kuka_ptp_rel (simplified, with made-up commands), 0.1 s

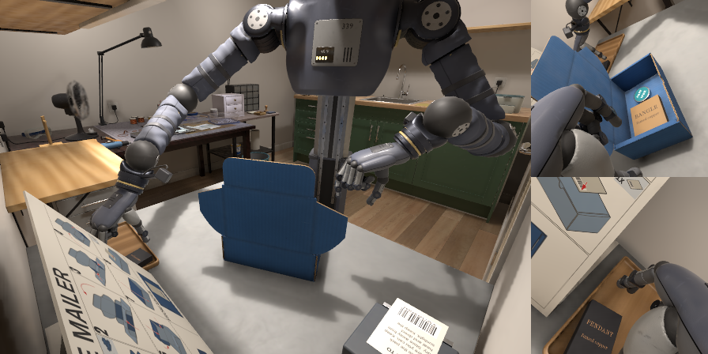R joints 25 48 -43 79 30 -43 49, 573 -388 52, 2 7 -100, 96 -27 0, 96, tips 15 -10 123, 24 102 126, 6 104 125, -10 40 66, -22 39 59. L joints 9 35 -25 120 68 -73 -42, 382 97 180, 3 -15 -99, -16 97 -16, 34, tips 15 -13 124, 15 -81 125, 6 -43 74, -10 -40 66, -22 -39 59. Torso joints 843. Base. Camera 932 77 440, -87 -30 -39, -32 95 0

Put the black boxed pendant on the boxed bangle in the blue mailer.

R: PTP_REL {A1 -0.03, A2 -0.12, A3 -0.03, A4 -0.31, A5 -0.03, A6 0.25, A7 -0.08}
